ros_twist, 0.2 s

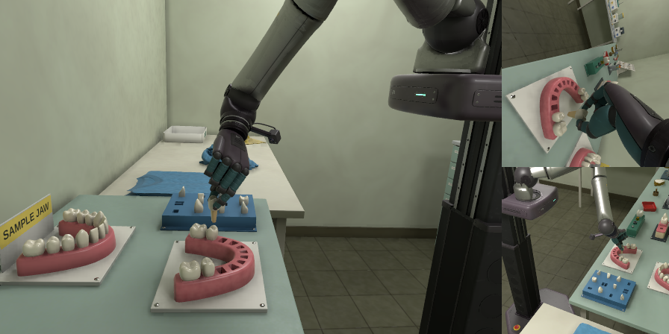R 549 119 124, 46 14 -88, -30 95 -1, 10, tips 15 28 124, 15 62 126, 7 45 63, -10 42 56, -22 42 51. Base. Camera 529 755 352, -7 -97 -24, -100 6 4

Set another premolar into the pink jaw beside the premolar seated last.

twist: {linear: {x: -0.032, y: 0.225, z: -0.004}, angular: {x: -0.01, y: 0.00, z: 0.24}}
gripper: {position: 0.000}
thumb: {thumb_x: 0.000, thumb_y: 0.000, thumb_z: 0.000}
index: {index_x: 0.000, index_y: 0.000, index_z: 0.000}
middle: {middle_x: 0.000, middle_y: 0.000, middle_z: 0.000}
ring: {ring_x: 0.000, ring_y: 0.000, ring_z: 0.000}
little: {little_x: 0.000, little_y: 0.000, little_z: 0.000}
cmd_vel: {linear: {x: 0.000, y: 0.000}, angular: {z: 0.00}}
